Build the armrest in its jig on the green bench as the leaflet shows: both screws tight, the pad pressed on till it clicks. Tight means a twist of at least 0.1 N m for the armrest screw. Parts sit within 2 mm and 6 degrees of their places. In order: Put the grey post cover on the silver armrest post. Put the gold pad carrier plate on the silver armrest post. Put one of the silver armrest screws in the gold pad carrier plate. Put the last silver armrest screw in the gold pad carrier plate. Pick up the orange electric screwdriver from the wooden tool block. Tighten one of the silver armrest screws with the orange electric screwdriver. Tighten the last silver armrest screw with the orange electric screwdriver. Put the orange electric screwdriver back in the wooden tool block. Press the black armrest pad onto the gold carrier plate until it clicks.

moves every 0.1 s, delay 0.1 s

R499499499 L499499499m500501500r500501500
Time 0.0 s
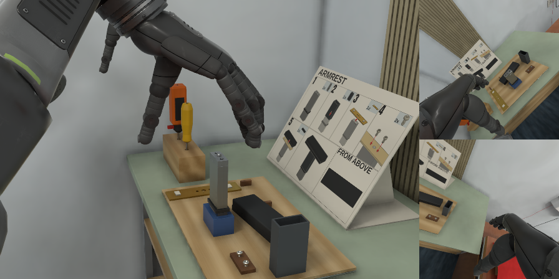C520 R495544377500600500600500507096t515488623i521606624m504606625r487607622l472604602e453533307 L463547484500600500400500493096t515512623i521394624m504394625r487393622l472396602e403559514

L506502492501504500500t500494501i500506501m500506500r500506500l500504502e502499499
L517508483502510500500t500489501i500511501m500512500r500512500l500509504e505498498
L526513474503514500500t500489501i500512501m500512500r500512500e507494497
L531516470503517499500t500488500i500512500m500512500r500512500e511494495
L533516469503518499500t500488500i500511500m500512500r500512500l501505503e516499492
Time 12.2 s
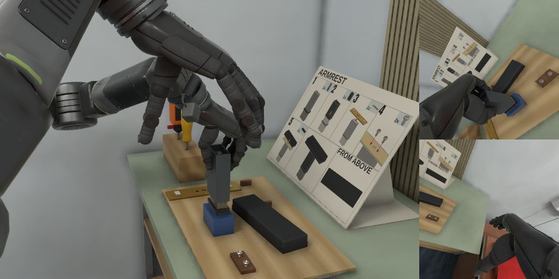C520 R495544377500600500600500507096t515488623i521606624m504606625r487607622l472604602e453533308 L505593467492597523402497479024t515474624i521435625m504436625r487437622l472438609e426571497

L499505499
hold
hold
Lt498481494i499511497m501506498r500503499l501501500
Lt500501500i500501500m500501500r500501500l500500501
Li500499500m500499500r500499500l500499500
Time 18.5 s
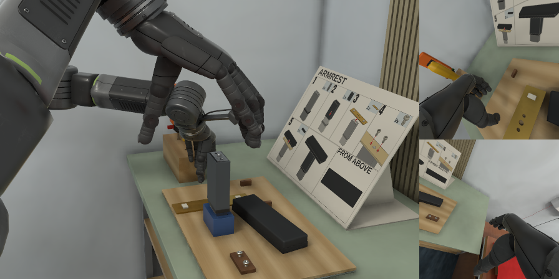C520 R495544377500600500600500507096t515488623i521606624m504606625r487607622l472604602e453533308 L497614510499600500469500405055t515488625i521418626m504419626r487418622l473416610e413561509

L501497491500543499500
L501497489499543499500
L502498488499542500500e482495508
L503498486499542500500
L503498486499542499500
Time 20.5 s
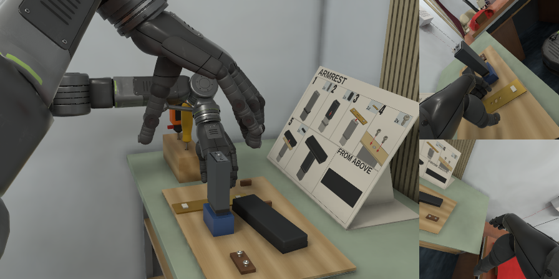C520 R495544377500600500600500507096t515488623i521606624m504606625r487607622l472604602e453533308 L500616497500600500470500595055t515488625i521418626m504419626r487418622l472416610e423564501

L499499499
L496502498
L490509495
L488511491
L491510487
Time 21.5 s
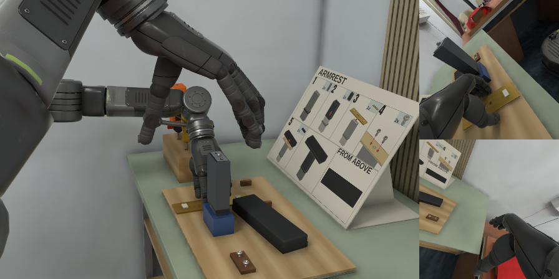C520 R496544377500600500600500507096t515488623i521606624m504606625r487607622l472604602e453533307 L497624493500600500469500595055t515488625i521418626m504419626r487418622l472416610e417569505

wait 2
Lt500497500i500503500m500503500r500503500l500501500
Lt500495500i500505500m500505500r500505500l500503500
Li500505500m500505500r500505500
L499499499t500496500i500505500m500505500r500506500l500503500
Lt500496500i500506500m500506500r500506500l500503500
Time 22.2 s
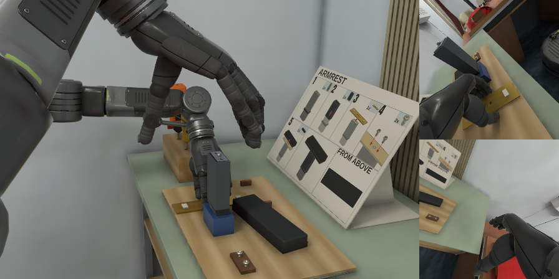C520 R495544377500600500600500507096t515488623i521606624m504606625r487607622l472604602e453533308 L497624493500600500469500595046t515484625i521423626m504422626r487423622l473419610e417569505

Lt499496500i500506500r500506500
Lt499496500i500506500m500506500r500506500l500503500
L499500500t500496500i500501500m500501500r500506500l500503500
Lt500499499i500503499m500501499l500504500
Lt501493499i500506499m500503499l500508500
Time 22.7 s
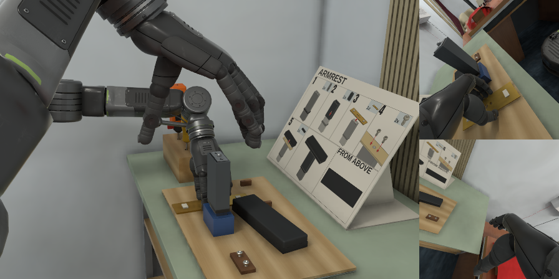C520 R495544377500600500600500507096t515488623i521606624m504606625r487607622l472604602e453533308 L497624493500600500469500595038t515479625i521427626m504427626r487433622l472424610e417569505

Ll500508500
hold
Lt500495499
Lt500495499i500506499m500504499r500501500l500502500
Lt500494499i500506499r500502500
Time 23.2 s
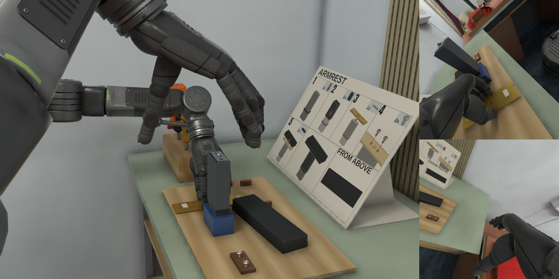C520 R495544377500600500600500507096t515488623i521606624m504606625r487607622l472604602e453533308 L497624493500600500469500595029t515474624i521431625m504429625r487434622l472432610e417569505

Lt500494499i500505499m500504499
Lt500493499i500506499
L498500500t500492498
Lt501491498i500507499m500505499
Lt501490497i500507498
Lt501488497i500508498
hold
Lt501486497i500509498m500506499
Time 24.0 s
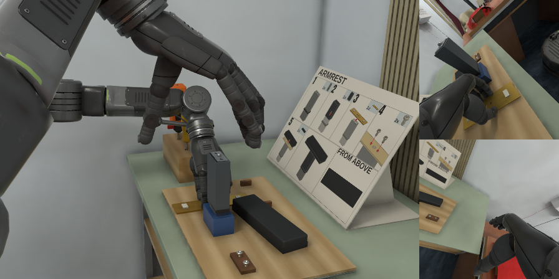C520 R495544377500600500600500507096t515488623i521606624m504606625r487607622l472604602e453533308 L497624493500600500469500595028t515473624i521431626m504429626r487436622l472433610e417569505

L499499500t501485496i500510498
hold
Lt501483495i499511497m500507498
Lt501482495i499512497
Lt502481494m500508498
L499497500t502480493i500513496
L499494500t502479493m501509497
L499488500t502478492i500514496
L499483499t503477492i499514496
L499481499t503476492i499515496m500510497
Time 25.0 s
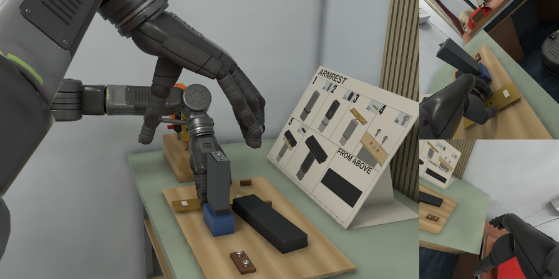C520 R496544378500600500600500507096t515488623i521606624m504606625r487607622l472604602e453533308 L497622493500600500469500595028t514473624i522432625m504428626r487436622l472433610e417568505

L498482500t503478492i499515495
L498489500t501490496i500509497m500507499r500505500l500506499
R499499499 L499499499t498515507i500494503m500498502r500503500l500503499
Lt499513507i500496503m500500503r500506500l500506500
Lt499509505i500499502m500501502r500506500l500505500
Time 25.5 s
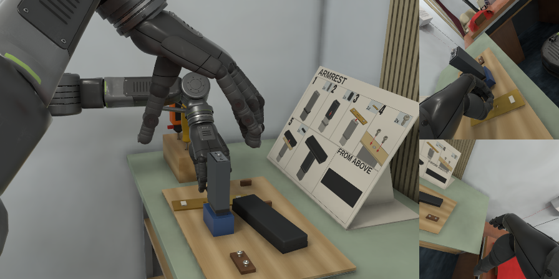C520 R495544377500600500600500507096t515488623i521606624m504606625r487607622l472604602e453533307 L496617494500600500469500595004t516459621i521441624m504439624r487439622l472437609e417566506

Lt500499501i500503500r500506500
Lt500496500i500505500m500505500r500506499l501505500
Lt500496500i500504500m500505500l500505500
Lt500497500i500504500m499505500r500503500l500504500
Lt500497500i500505500m500505500
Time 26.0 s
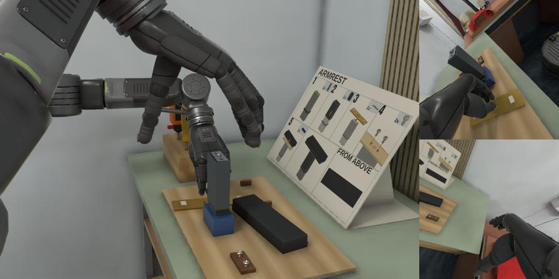C520 R495544377500600500600500507096t515488623i521606624m504606625r487607622l472604602e453533307 L496617493500600500469500595002t515461624i521444625m504444626r487448621l472445609e417566506

Lt500517500i500493500m500492499r501493500l500493500
Lt501518501i499493501m501492500r502493500
Lt501520500m500492499r501493500
Lt499517500i500493500m500491500r500492499
Li500493500m500491500r500492500
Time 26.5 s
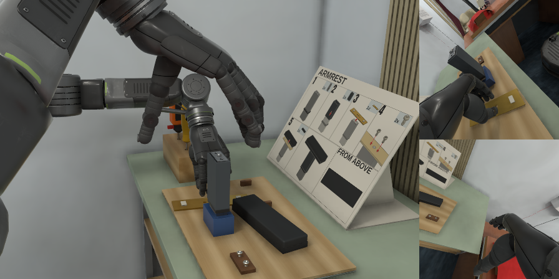C520 R495544377500600500600500507096t515488623i521606624m504606625r487607622l472604602e453533307 L496617493500600500469500595023t516477625i520440626m505439625r489442622l472440609e417566506

Li500493500m500490501r500491500
Li500492500m500489501r500489501
Li501492499m500489500r499489500
Li501491500m500491500r499489500
Li501490500
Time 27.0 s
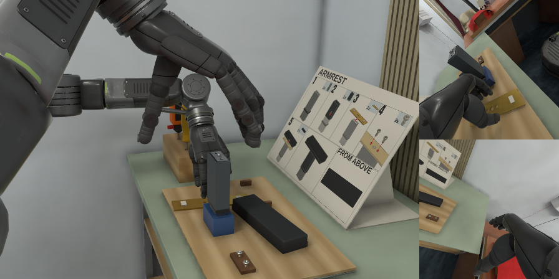C520 R495544377500600500600500507096t515488623i521606624m504606625r487607622l472604602e453533307 L496617493500600500469500595048t515488625i520428626m504422626r488427622l472439609e417566506

Li500492500r500496500
hold
hold
L504502502500504500500
L509505504500508500500
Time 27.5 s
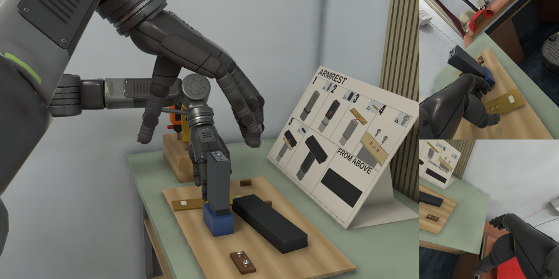C520 R495544377500600500600500507096t515488623i521606624m504606625r487607622l472604602e453533307 L496617493500600500469500595056t515488625i521418626m504418625r488419622l472439609e417566506

L509508503500508500500
L506511503501506500500
L502512501
L500511499
L499506499
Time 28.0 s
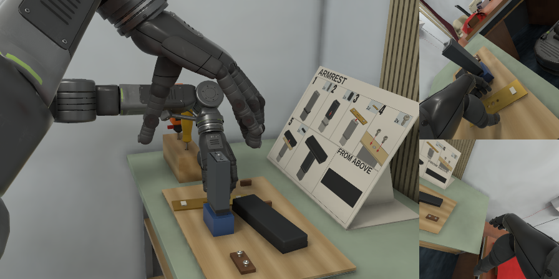C520 R495544377500600500600500507096t515488623i521606624m504606625r487607622l472604602e453533307 L500623495500600500480500598056t515488625i521417626m504418625r488419622l472439609e427568497

R499499499 L499502499
hold
L499499499500500500500m499499500
Li500499499m498498500
hold
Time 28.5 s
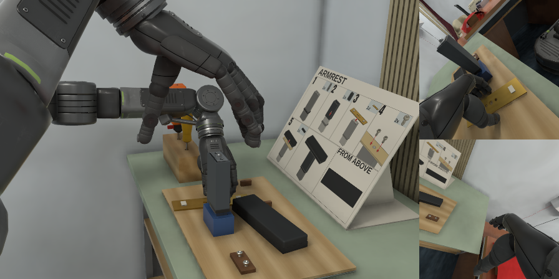C520 R495544377500600500600500507096t515488623i521606624m504606625r487607622l472604602e453533307 L500624496500600500480500598056t515488625i521418626m504418625r488419622l472439609e427568496

Lt500494500i500505500m500505500r500505500l501505500
L498499499
Lt500494500r500505500l500505500
Lt500494500i500505500m501505500r500505500l500504500
L499500499t501494500i500505500m500505500r500505500
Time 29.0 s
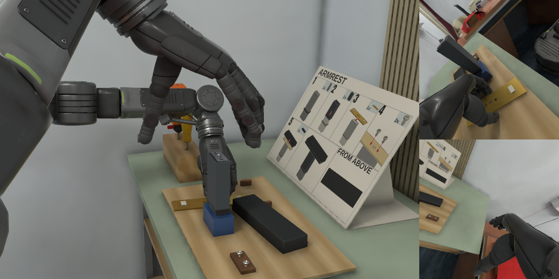C520 R495544377500600500600500507096t515488623i521606624m504606625r487607622l472604602e453533308 L500624496500600500480500598047t514484625i521423625m504422625r488426622l472445609e427568496

Lt501493500i500505500m500505500r500505500
L499500498t501492499i500501500m500501500r500505500
Lt500492499i500499500r500505500
Lt500492500i500499500m500499500r500505500
Lt501493499i500504500m500502500r500499500l499491501
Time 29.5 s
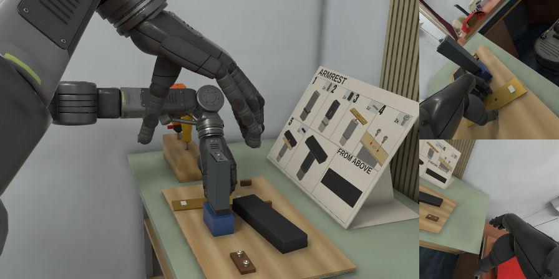C520 R495544377500600500600500507096t515488623i521606624m504606625r487607622l472604602e453533308 L500624496500600500480500598039t515479625i521425625m504425625r488433622l472447609e427568496

Lt501492498i500506499m500504499l500482500
Lt501492498i500507499m500505499r500499500l500486500
Lt501492498i500505499l501493499
L498500499
Lt500494499i500503500
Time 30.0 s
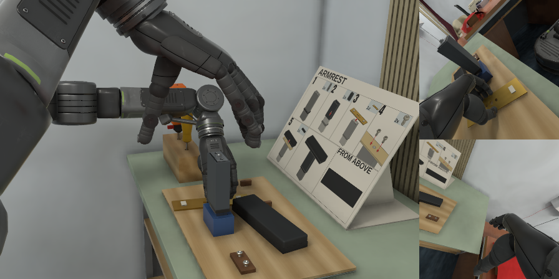C520 R495544377500600500600500507096t515488623i521606624m504606625r487607622l472604602e453533308 L500624495500600500480500598030t515474624i521429625m504428625r488433622l473431609e427568496

Lt500493499
L499500499t501492499i500504500
L499500499t501491498i500504499m500503500
Lt501490498i500504499
L498499499t501489497i500504499m500503499
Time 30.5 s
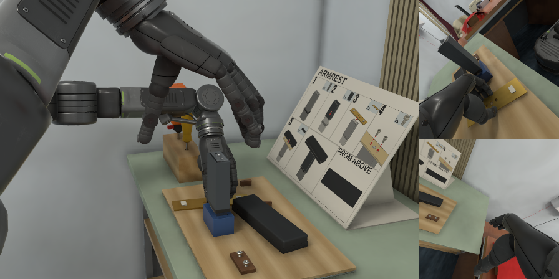C520 R495544377500600500600500507096t515488623i521606624m504606625r487607622l472604602e453533308 L500624496500600500480500598029t515473624i521431625m504428625r488433622l473431609e427568496

Lt501487497i500505499
L499500499
Lt501485496i500506499m500504499
hold
Lt501483495i499508498m500505499
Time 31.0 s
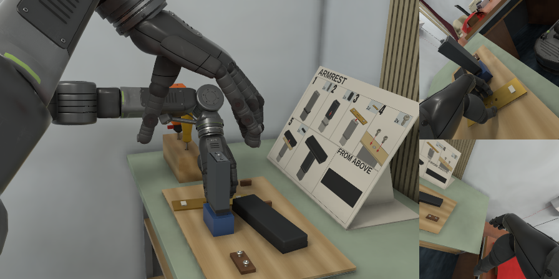C520 R495544377500600500600500507096t515488623i521606624m504606625r487607622l472604602e453533308 L500624496500600500479500598029t515472624i521430625m504428625r488433622l473431609e427568496

L499499498
Lt502481494i500509498m500506499
hold
Lt502479493i500510498
Lt502478492i499511497m500507498
hold
L499498499t502476491i499512497
L499496499t503475491
L499494499t503474490i500513496m501508498
L498490499
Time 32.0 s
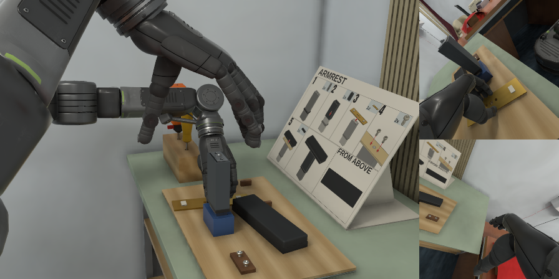C520 R495544377500600500600500507096t515488623i521606624m504606625r487607622l472604602e453533307 L500624496500600500480500598028t515471624i521430625m504427625r488433622l473431609e427568496

L498486499t503473489i500515495m500510497
L498484500
L498484500t504471488i499516495
L498485500
L499487499t505469487i499517495m500511496
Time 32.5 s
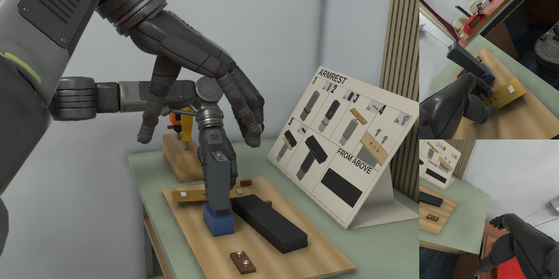C520 R495544377500600500600500507096t515488623i521606624m504606625r487607622l472604602e453533307 L500618496500600500480500598028t514471623i521430625m504426626r488433622l473431609e426565498

L499492499
Lt505468486i500518494m501512496
hold
hold
L499490499
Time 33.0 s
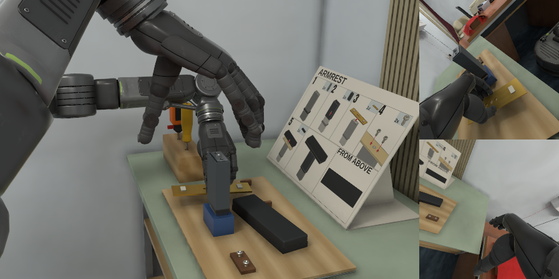C520 R495544377500600500600500507096t515488623i521606624m504606625r487607622l472604602e453533307 L500616496500600500480500598028t514471624i522430625m505426626r488433622l473431609e426565498

L498481498
L498474498500495499500
L498472499500489499500
L499471501500485500500
L499472501500482500500
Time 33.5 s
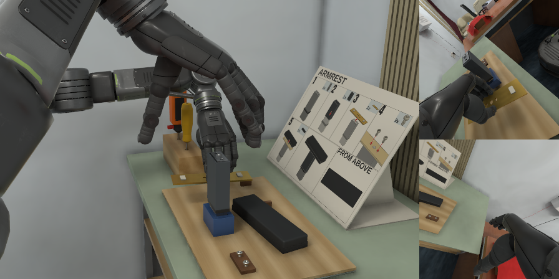C520 R495544377500600500600500507096t515488623i521606624m504606625r487607622l472604602e453533307 L500606496501600500470500595028t514471624i522430625m505426626r488433622l473431609e421561503

L499472500499481499500e482490515
L499473501499481499500
L499472501500481499500
L499473500500481499500
L500472498500481499500
